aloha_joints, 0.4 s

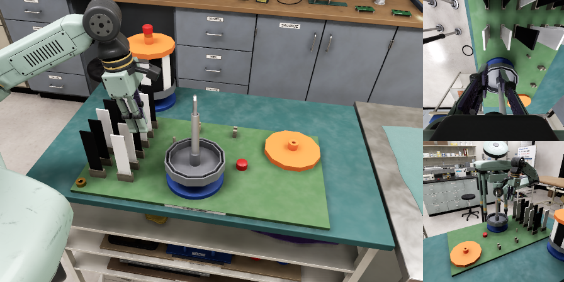R joints -59 108 55 110 56 104 19, 603 -44 210, 3 -18 -98, 99 12 0, 22. Torso joints 601. Base. Camera 43 -368 693, 73 19 -65, 27 -96 3
[-1.026, 1.879, 0.964, 1.916, 0.971, 1.818, 0.331, 0.18, 0.601, 0.000, 0.000, 0.000]

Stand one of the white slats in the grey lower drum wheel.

[-1.132, 1.929, 0.980, 1.985, 0.974, 1.912, 0.384, 0.17, 0.602, 0.000, 0.000, 0.000]
